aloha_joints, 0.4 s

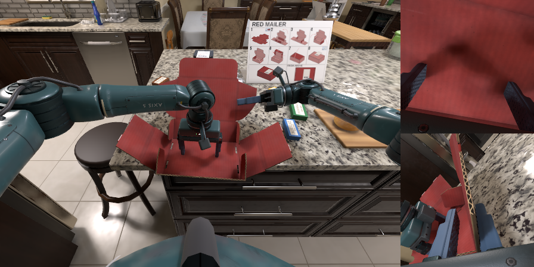R joints 78 35 -89 49 -12 71 -63, 608 -137 1031, 5 98 -21, 82 -16 -56, 22. L joints 88 13 -96 85 -94 82 -112, 472 2 930, 5 0 -100, 9 100 0, 99. Torso joints 414. Base. Head 0 43. Camera 109 0 1347, 73 0 -68, 0 -100 0
[1.531, 0.228, -1.684, 1.488, -1.640, 1.430, -1.961, 0.90, 1.356, 0.614, -1.557, 0.851, -0.217, 1.244, -1.106, 0.20, 0.414, 0.000, 0.000, 0.000, 0.000, 0.751]

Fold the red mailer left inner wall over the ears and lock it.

[1.512, 0.218, -1.704, 1.475, -1.657, 1.415, -1.960, 0.91, 1.415, 0.769, -1.543, 1.173, -0.373, 1.140, -1.295, 0.08, 0.413, 0.000, 0.000, 0.000, 0.000, 0.751]
